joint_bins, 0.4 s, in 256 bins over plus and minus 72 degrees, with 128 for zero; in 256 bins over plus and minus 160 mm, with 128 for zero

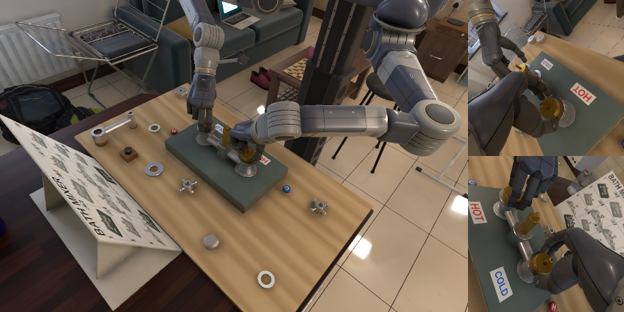R joints 46 94 -102 111 67 -45 37, 465 -85 126, 1 0 -100, 78 62 1, 45, tips 15 17 124, 24 77 125, 6 77 125, -10 40 66, -21 39 60. L joints 38 83 -89 80 117 -75 -69, 468 86 127, -1 -1 -100, 28 96 -1, 45, tips 15 -17 124, 24 -77 126, 6 -77 125, -10 -40 66, -22 -39 60. Torso joints 652. Base. Camera 938 414 713, -53 -43 -73, -68 72 7

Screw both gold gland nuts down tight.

130 129 127 122 150 136 93 120 128 128 128 128 128 128 128 128 128 128 128 128 128 128 128 128 128 128 128 128 128 128 119 128 128 128 128 128 128 128 128 128 128 128 128 128 128 128 130 128 128 128
